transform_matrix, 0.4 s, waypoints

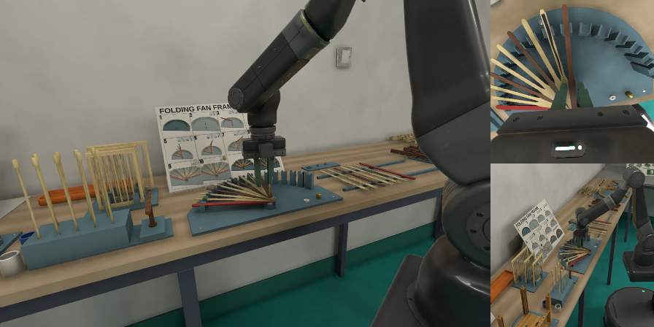R 493 -22 46, 0 0 -100, -61 -79 0, 21. Base. Camera 97 425 266, 70 -67 -27, -70 -71 -6
matrix: 0.789 -0.614 0.003 0.493 -0.614 -0.789 -0.001 -0.022 0.003 -0.001 -1.000 0.046; gripper: 0.021
base: 0.000 0.000 0.000

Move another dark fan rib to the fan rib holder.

matrix: 0.789 -0.614 0.003 0.492 -0.614 -0.789 -0.002 -0.022 0.003 -0.001 -1.000 0.045; gripper: 0.009
